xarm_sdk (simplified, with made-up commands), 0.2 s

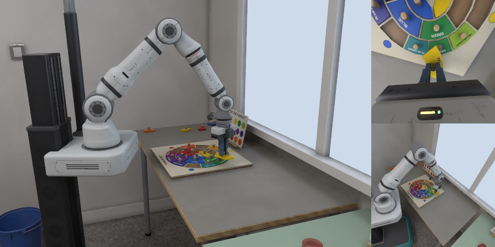R 560 112 76, -1 -1 -100, 71 70 -1, 13. Base. Camera 482 -1238 575, -6 96 -26, 100 6 -2
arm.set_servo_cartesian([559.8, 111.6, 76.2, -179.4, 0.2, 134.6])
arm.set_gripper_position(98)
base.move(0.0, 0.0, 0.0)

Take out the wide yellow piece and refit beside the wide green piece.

arm.set_servo_cartesian([542.6, 177.3, 74.9, -179.6, -0.3, 120.6])
arm.set_gripper_position(1)
